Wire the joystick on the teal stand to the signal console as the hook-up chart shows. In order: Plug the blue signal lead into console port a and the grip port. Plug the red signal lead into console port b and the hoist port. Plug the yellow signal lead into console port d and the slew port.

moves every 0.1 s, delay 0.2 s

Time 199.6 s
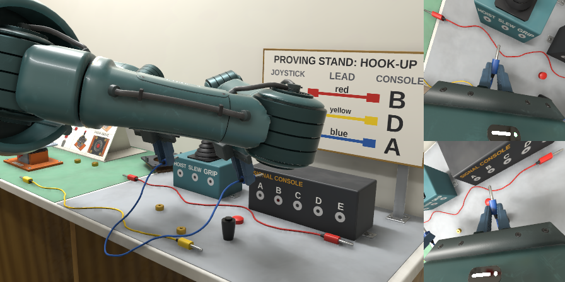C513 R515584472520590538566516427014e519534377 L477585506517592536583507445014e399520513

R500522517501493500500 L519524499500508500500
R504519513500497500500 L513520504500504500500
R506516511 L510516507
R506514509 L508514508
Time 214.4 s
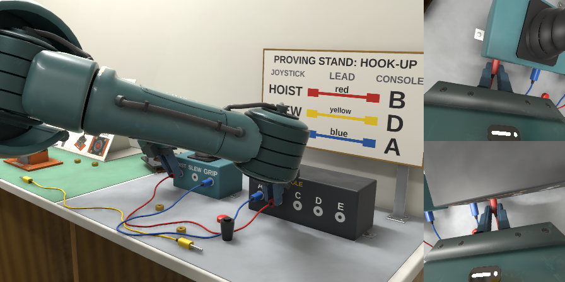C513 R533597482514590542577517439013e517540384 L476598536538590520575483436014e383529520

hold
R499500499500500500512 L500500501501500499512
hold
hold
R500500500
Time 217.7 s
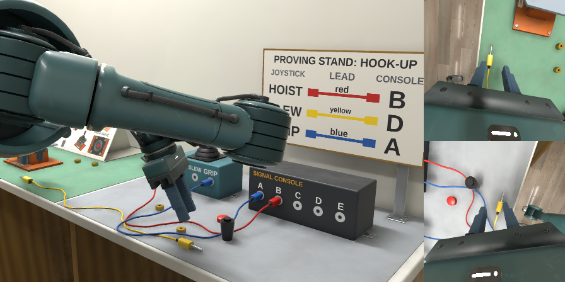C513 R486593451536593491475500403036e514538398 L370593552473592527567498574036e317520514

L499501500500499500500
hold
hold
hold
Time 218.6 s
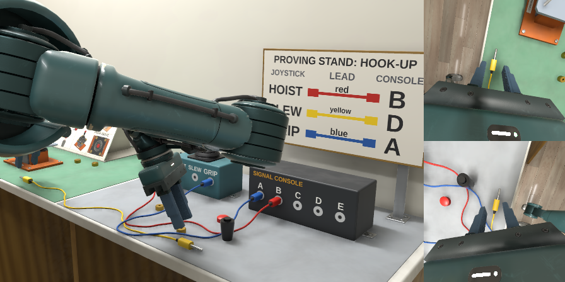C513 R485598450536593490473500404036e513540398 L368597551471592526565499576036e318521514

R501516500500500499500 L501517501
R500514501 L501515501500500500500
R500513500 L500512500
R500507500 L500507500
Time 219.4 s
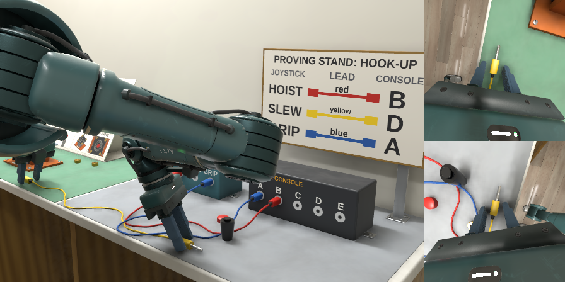C513 R485608450537592490473500404036e512544398 L369607552471592525565500576036e321524516

hold
hold
hold
hold
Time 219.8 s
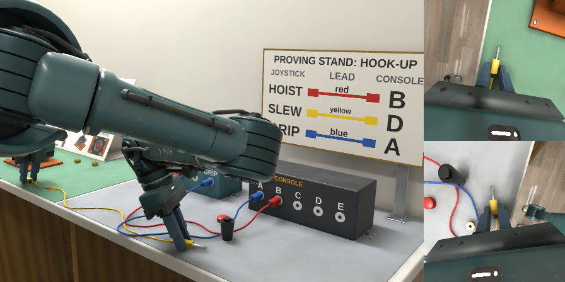C513 R485608450537592489474499404014e512544398 L369607552471592525565500576014e321524516

hold
hold
R497494498 L497492496
R493484493 L494482491
R487471487 L491470485
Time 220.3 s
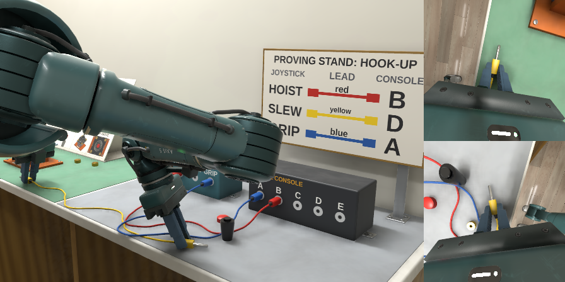C513 R484607450537593489473499404014e512544398 L368606551471592525565500576014e320523515

R485463484500499501500e507480500 L490463480500501500500
R490460481500498501500e512463498 L496460476500503500500
R500460478500497500500e514452492 L506461473500505500500
R512465477501495500500e515455477 L520465471500508500500
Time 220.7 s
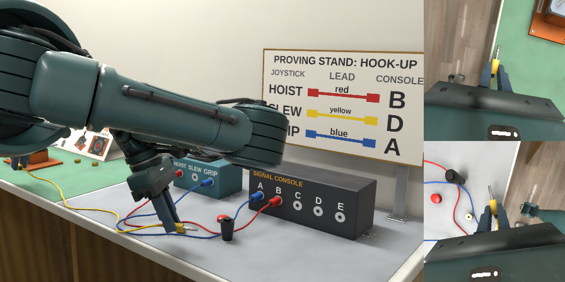C513 R480593444536593491475500403014e515535397 L365591543472592526566499575014e311520510

R523471477501493501500e514466461 L532471471500510499500
R529474477501492501500 L538475471499511499500
R531475478501491500500 L541476471499512499500
R531475478501491499500 L541477471500512499500e534491519
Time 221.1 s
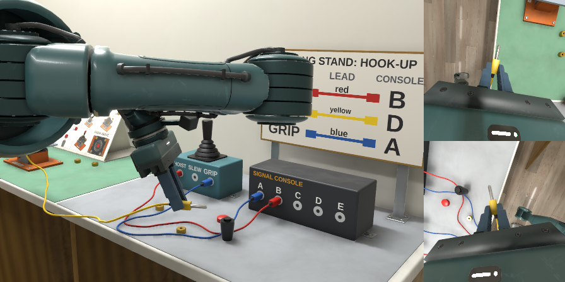C513 R488579434536593496484502401014e521520382 L377577531477593529576498565014e315518512

R531476479501492500500 L541477471500512498500
R531476479501492500500 L541477471500512498500
R531476479501491500500 L541477471500512499500e545487515
R532476479501491500500 L542477472500512499500e548483512
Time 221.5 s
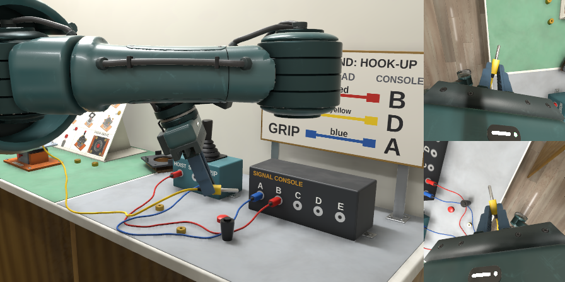C513 R501569425536593503497504400014e520515358 L395567518484593533586496550014e331514520

R531478481502491500500 L542478473499513498500e546479507
R529482488502489500500 L543483478499515498500e543478503
R527488497502487499500 L544489484500518498500e539484501
R523497508502487499500 L542497492501519497500
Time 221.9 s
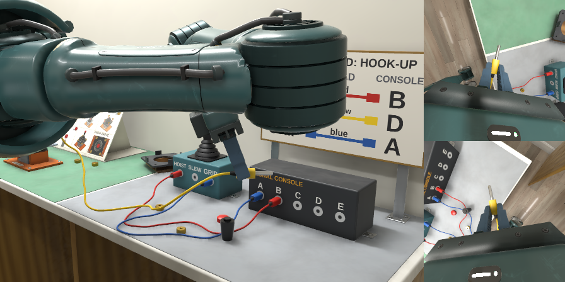C513 R514560417534593510512507401014e514514338 L413558507493593535594495532014e351506524

R518504516502487499500 L538504499501519497500
R514509521502487500500 L536510503500519497500
R513513523502486500500 L536513505500519498500
R514516524502486500500 L536515506501518497500
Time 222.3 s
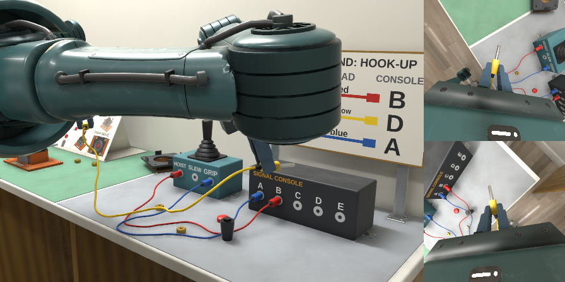C513 R522560423532593520531510405014e513515337 L430559505506593536600491504014e362506524

R515519524502487500500 L537518507501519497500
R515522525503487500500 L537522507500519497500
R515525526503487500500 L538525507500519497500
R516527526502487500500 L538527507500519497500
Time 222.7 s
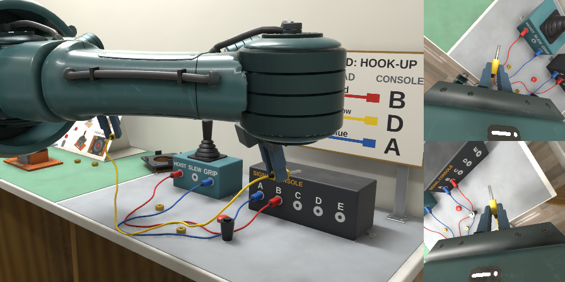C513 R529569433526592528549513414014e515517342 L446567508519593533597488477014e369511524

R516530526502487501500 L538530508499519497500
R517534527502486501500 L539533509499518497500
R517535527502487500500 L539535509500518497500
R515532524502489500500 L533532508500516498500
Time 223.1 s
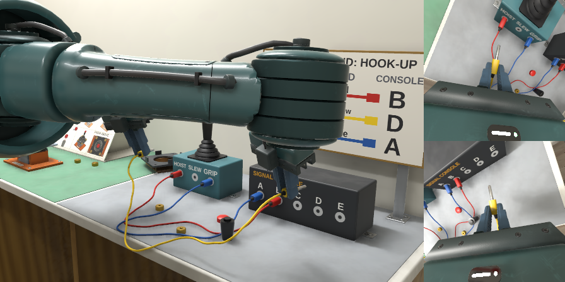C513 R536582445518592536565516426014e518521350 L462580511530592525586485451014e376518522

R513528521502491501500 L527528508500512498500
R511522516501495501500 L519523509499507498500
R509518512501498500500 L513519509499504499500
R508515510e501504513 L510516509
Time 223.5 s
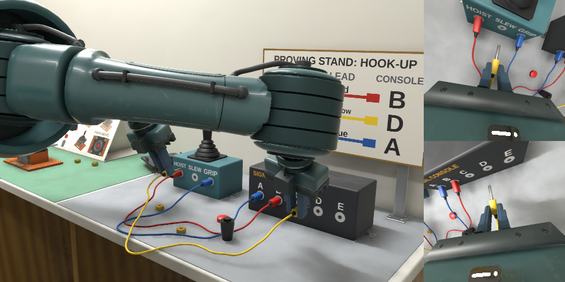C513 R541594454512591540574518435014e520526360 L475592514536591519575483436014e383526520

R507513509e501502512 L508514508
R504508505 L504508505
hold
R500499500
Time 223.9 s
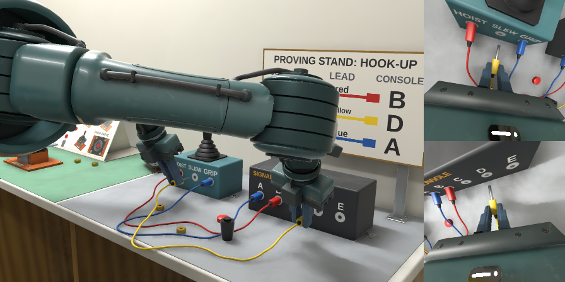C513 R544600457512591541574519436014e520527365 L478598517537591518574483435014e386529518

hold
hold
R503498504499500500500 L503500505501500500500
R506497508498499500500 L507499510501500499500
R507498509 L508500510
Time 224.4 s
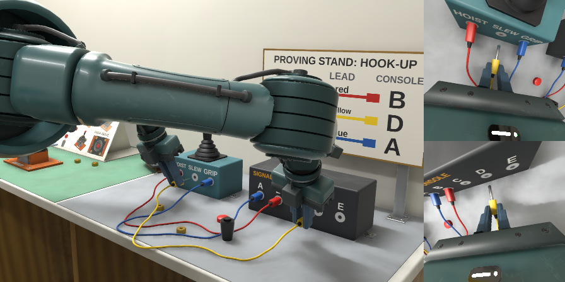C513 R544600457512591540574518436014e520527365 L478597518537591518574483435014e386529518

R506499507 L506500508
R506499506500500499500 L506500506
R506500507 L506499507
R507500509 L508500509
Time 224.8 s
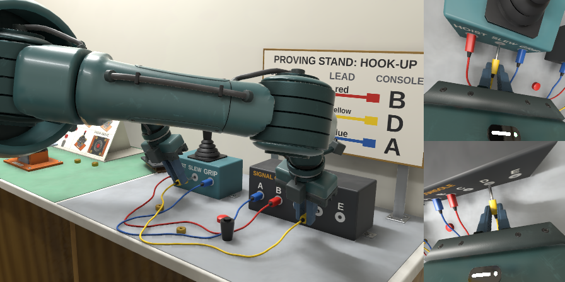C513 R547599461512591539575517436014e521528370 L481597522538591518574482435014e388530517

R509500511 L509500511
R510499512 L510500511
R511500513 L511500513
R512500514 L512500514
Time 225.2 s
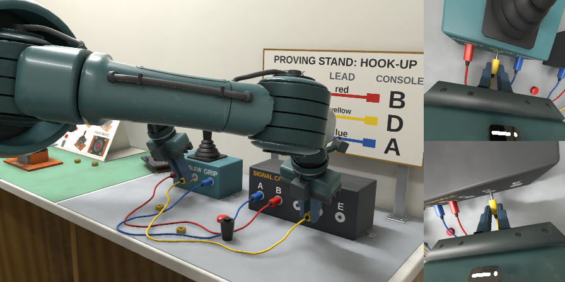C513 R550599464512591538575517436014e520528375 L484597525537591518574482435014e391530516

R513500515 L514500516
R510500513 L511500513
R507500509
R505500507 L505500507
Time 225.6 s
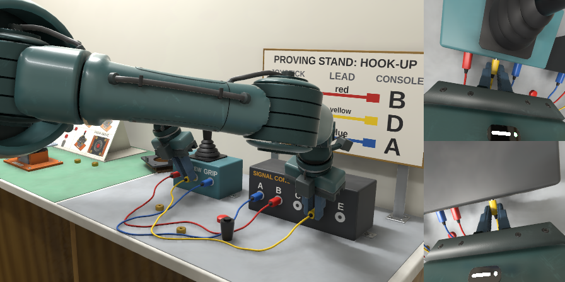C513 R552599466511592537575517436014e520529379 L486597527536592517574483435014e394531514

R503500504 L503500504
R501500502 L501500502
R499500500 L499500500
R499500499 L499500499
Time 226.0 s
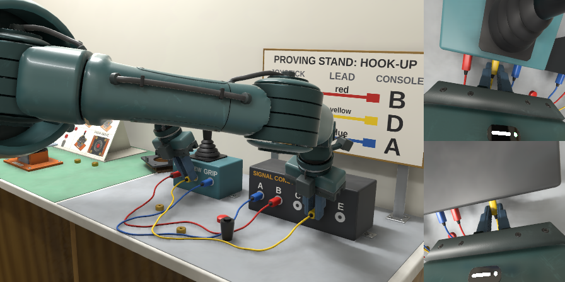C513 R552599466512592538575517436014e520529377 L486597527537591518574483435014e393531515

hold
R499499500
hold
hold
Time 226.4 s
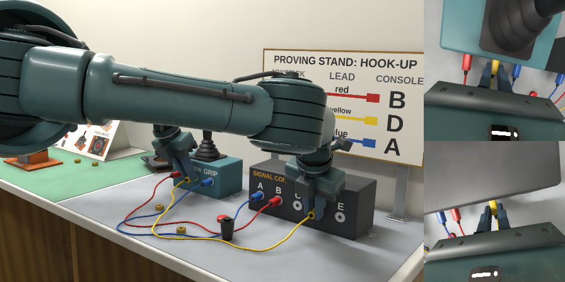C513 R552599466513591539575517436014e520529376 L486597527538591518574482435014e392531515

R499499499501500500512 L499500499501500500512
hold
L499499500
hold
R500497499500500500510 L498496499500500500510
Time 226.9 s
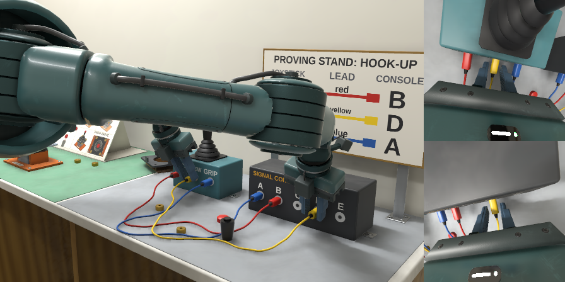C513 R552599466513591539575517436026e520529376 L486597527538591519574483435026e392531515

R498489495 L495489497
R496479491500500499525 L491479495500500500525
R492471488501500499500 L488471492501499500500
R485467488502501498500 L486467488503499499500e483477509
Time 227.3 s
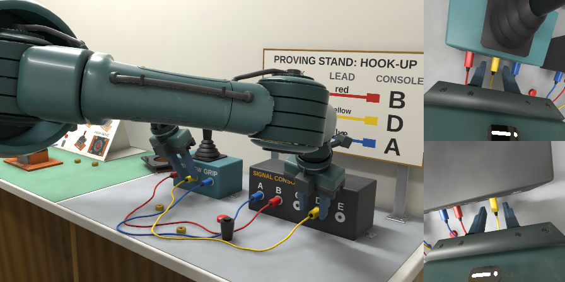C513 R551594464513591539575517436044e521527373 L484593526538591519574483435045e389528517

R477464489504502495500 L484465482505499497500
R473466491505502493500 L484466480507499496500
R472469492505502494500 L485469480507499497500
R476474493505501495500 L489474483506499498500
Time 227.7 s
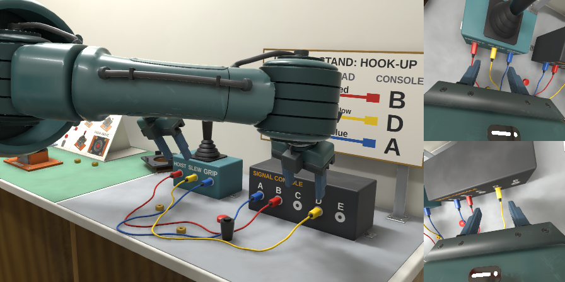C513 R543579460520588544575515435059e520521361 L477578519541587526574484435060e382519521

R483481495504501496500 L492481488504499498500
R490489497 L495489493503500499500
hold
L500500500500500500500
